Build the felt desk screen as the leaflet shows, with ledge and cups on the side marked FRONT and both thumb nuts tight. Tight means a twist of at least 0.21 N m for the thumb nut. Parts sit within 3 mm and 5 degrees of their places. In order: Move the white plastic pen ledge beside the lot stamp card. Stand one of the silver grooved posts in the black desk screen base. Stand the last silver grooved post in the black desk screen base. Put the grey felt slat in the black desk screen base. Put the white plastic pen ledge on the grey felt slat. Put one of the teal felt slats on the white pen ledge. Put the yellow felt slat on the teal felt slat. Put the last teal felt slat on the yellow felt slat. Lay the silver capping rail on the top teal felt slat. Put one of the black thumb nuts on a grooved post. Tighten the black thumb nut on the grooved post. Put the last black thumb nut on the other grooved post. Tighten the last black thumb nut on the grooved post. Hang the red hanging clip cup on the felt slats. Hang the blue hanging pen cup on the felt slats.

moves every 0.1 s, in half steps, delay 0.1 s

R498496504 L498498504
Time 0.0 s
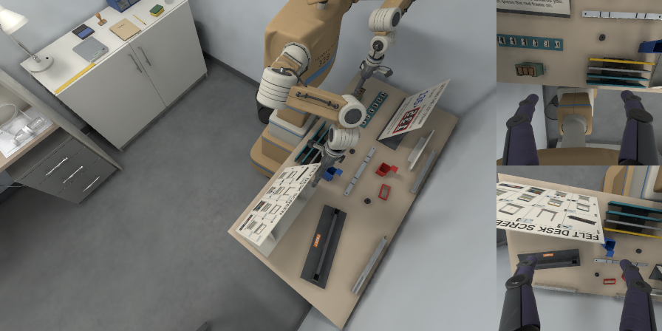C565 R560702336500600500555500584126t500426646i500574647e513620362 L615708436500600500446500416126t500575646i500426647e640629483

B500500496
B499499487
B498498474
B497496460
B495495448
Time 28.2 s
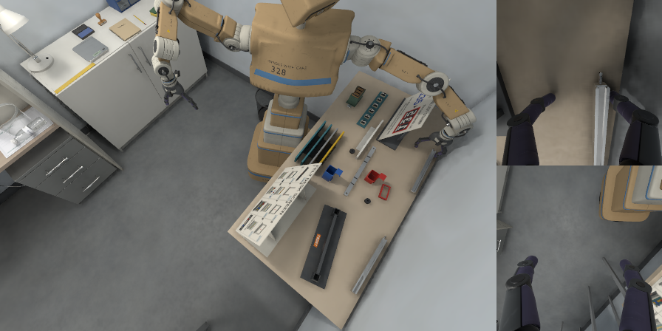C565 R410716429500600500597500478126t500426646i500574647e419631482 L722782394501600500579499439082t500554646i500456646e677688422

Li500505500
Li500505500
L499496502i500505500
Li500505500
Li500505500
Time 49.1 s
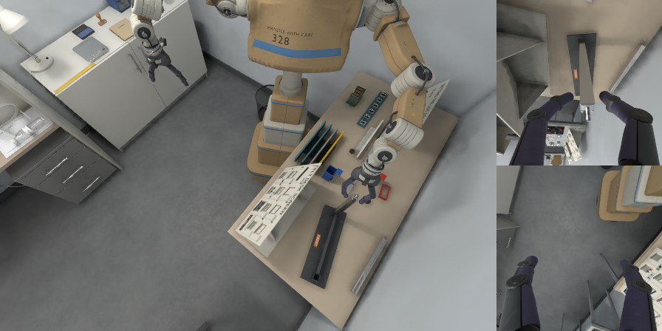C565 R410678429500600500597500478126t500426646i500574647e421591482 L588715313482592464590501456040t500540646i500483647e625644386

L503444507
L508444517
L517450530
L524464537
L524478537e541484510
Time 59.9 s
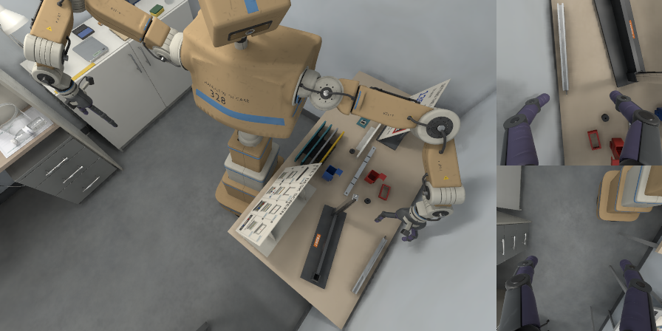C565 R347677385500600500590500457126t500426646i500574647e369591434 L629740286486597483423500564096t500557646i500445646e618637339

R499512504e499512496 L499510502e500514500
R499528502e501528496 L499526504e500528500
R499542502e501542496 L499540504e499540497
R499550504e497548497 L499548502e498546495
R499552504e494548498 L499550502e496546492
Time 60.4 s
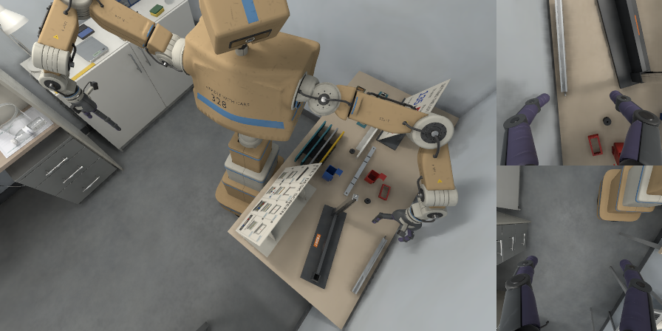C565 R347686385500600501590500457126t500426646i500574647e368599433 L629749286485597483423500564096t500557646i500445646e618645338

R499544504e497542497 L499544504e498540495
R501540504e499540497 L499538504e499540497
R501536503e501538498 L499534502e499538497
R499536502e501540496 L499534502e499536497
R499540504e501542496 L499540504e499540497
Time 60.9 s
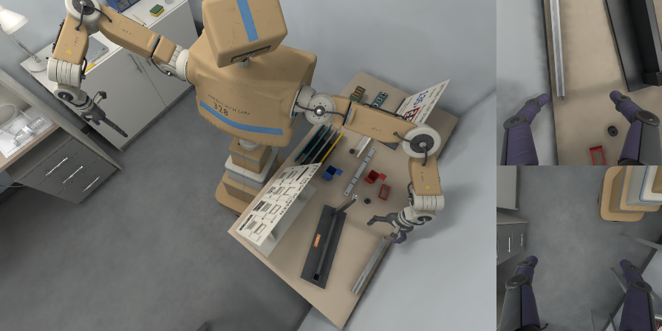C565 R347698385500600500590500457126t500426646i500574647e368610433 L629760286486597483423500564096t500557646i500445646e618655337

R499542504e499542497 L499540502e499542497
R499540504e499542497 L499538502e499540497
R499528504e503536499 L499526502e501532503
R501514504e504524499 L499514504e501520503
L499500502
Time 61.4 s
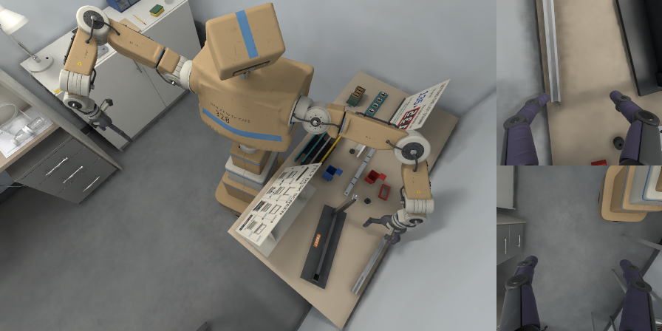C565 R347707385500600500590500457126t500426646i500574647e369620434 L629769286486597483423500564096t500557646i500445646e618664338

R499500502
hold
hold
L501500503
L510512497
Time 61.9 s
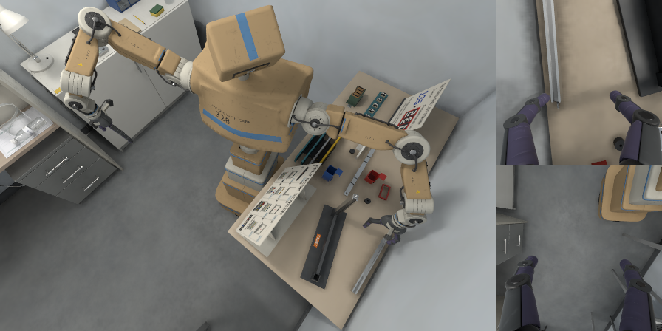C565 R347707385500600500590500457126t500426646i500574647e368620434 L629769286486597483423500564096t500557646i500445646e618664337

L515524493
L518530492
L513532494
L505534498
L502532501
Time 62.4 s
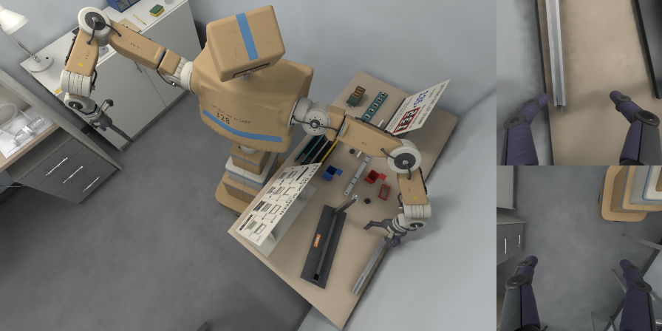C565 R347707385500600500590500457126t500426646i500574647e368620434 L632778284485597483424499564096t500557646i500445646e615673333

L501524503
L499516504
hold
L499500502
hold
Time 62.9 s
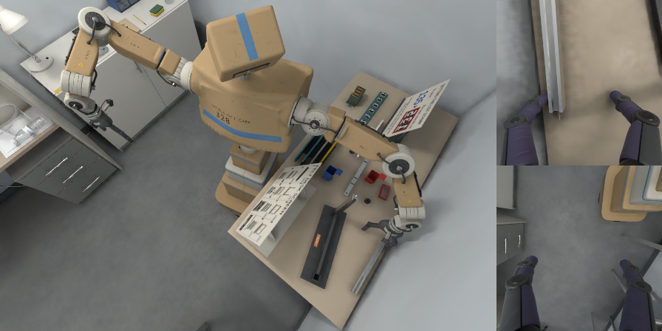C565 R347707385500600500590500457126t500426646i500574647e368620434 L632782284485597483423500564096t500557646i500445646e614677332

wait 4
Lt500493500i500505500
L499498502
Li500505500
Li500505500
Li500505500
Lt500504500i500506500
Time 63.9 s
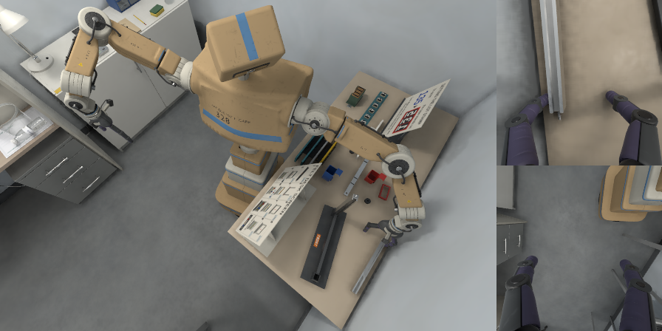C565 R347707385500600500590500457126t500426646i500574647e368620434 L632783284486597483423500564083t500550646i500450646e614677332

Li500505500
Li500505500
Li500505500
Lt500501500i500505500
Li500505500
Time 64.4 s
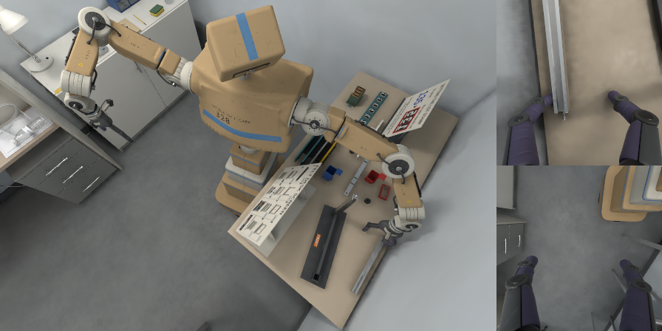C565 R347707385500600500590500457126t500426646i500574647e368620434 L632783284486597483423500564081t500554646i500456646e614677332

Li500505500
Li500505500
L501496503i500505500
Li500505500
Li500505500
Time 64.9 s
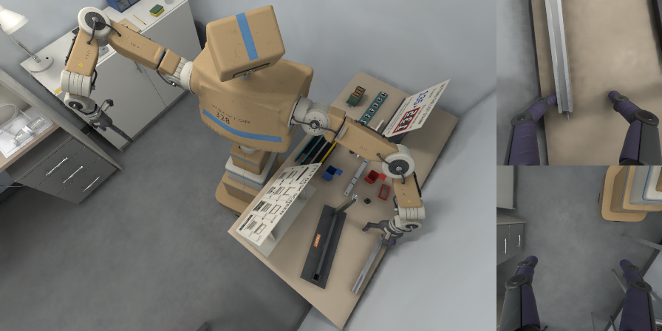C565 R347707385500600500590500457126t500426646i500574647e368620434 L633782284486597483423500564076t500554646i500462646e614677332

L500498500i500505500
Li500505500
Li500505500
L501498503i500505500
Li500505500
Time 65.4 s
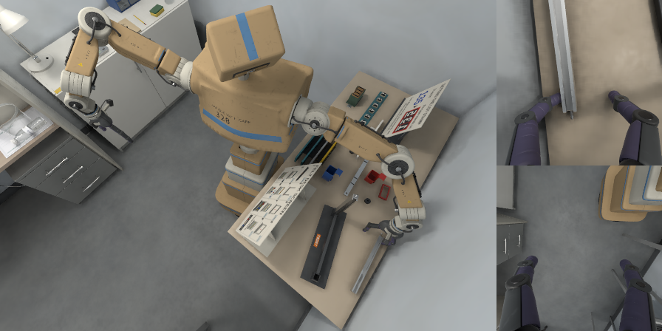C565 R347707385500600500590500457126t500426646i500574647e368620434 L633783283486597483423500564070t500555646i500468647e613678331

L501496503i500505500
Li500505500
L500498500i500505500
L500498500i500505500
Li500505500
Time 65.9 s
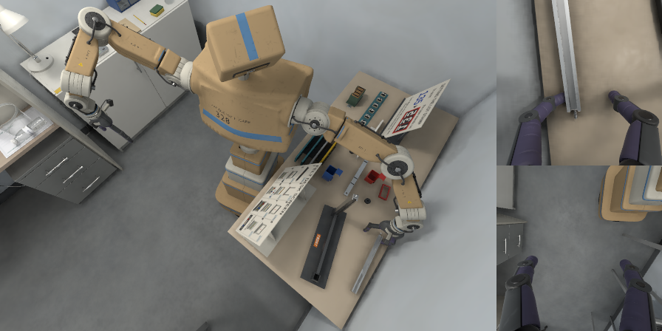C565 R347707385500600500590500457126t500426646i500574647e368620434 L633783283486597483423500564064t500555646i500474647e613678331

L499498502i500505500
Li500505500
L499498502i500505500
Li500505500
L499498502i500505500
Li500506500
Li500506500
Li500506500
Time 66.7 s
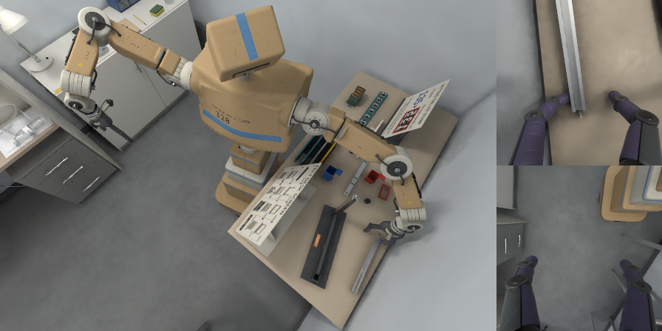C565 R347707385500600500590500457126t500426646i500574647e368620434 L634783283486597483423500564057t500555646i500481647e613679331

Li500506500
Li500506500
Li500506500
Li500507500
Li500507499
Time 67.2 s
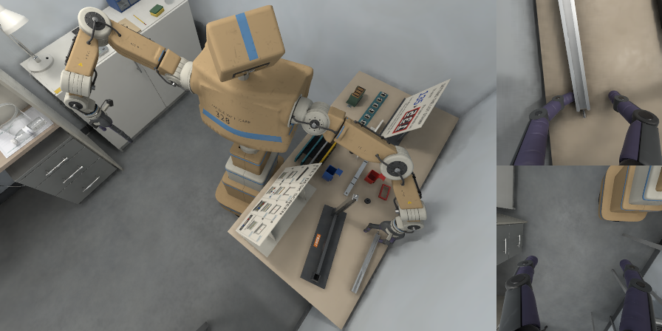C565 R347707385500600500590500457126t500426646i500574647e368620434 L634782283486597483423500564050t500555646i500487647e613679331

Li500507499
Lt500497500i500504499
Lt500491500i500506498
Lt500487500i500510496
Lt500487499i500513494
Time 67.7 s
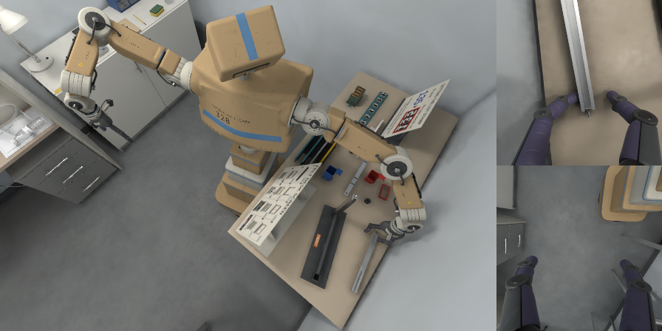C565 R347707385500600500590500457126t500426646i500574647e368620434 L634783283486597483423500564039t500549646i500494646e613679331

Lt500490499i500511495
Lt500492499i500509497
Lt500493499i500507498
Li500507498
Lt500493500i500508498
Li500508497
Lt500492499
